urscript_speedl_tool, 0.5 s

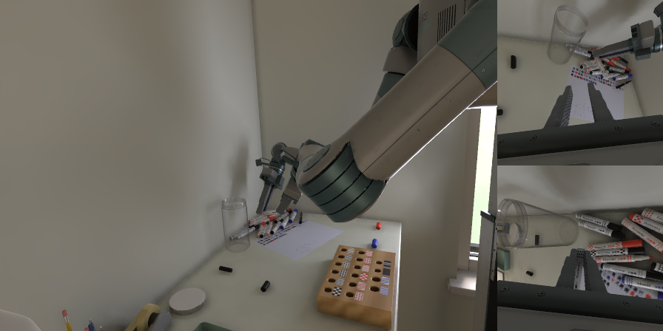R 16 429 1132, -41 82 -40, 42 56 71, 15. L 85 340 940, -28 73 62, 43 -48 76, 33. Base. Camera 530, -2 21 98, 100 8 0

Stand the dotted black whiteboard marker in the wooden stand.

speedl(in_tool([-0.015, 0.028, -0.005, 0.15, 0.20, 1.22]), a=5) # right
rq_move(236) # right
speedl(in_tool([0.006, 0.064, 0.154, -0.14, 0.18, -0.07]), a=5) # left
rq_move(190) # left
set_base([0.000, 0.000, 0.000])
